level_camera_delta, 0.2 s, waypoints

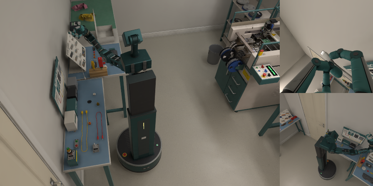R -593 1085 1628, -58 -38 -72, -24 92 -29, 27, tips 0 30 106, 15 9 137, -15 9 136. Base. Camera 2606, -1 75 66, 100 1 0

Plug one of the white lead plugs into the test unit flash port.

R500500500500500500496t500499501i471483470m528484471 B500500500
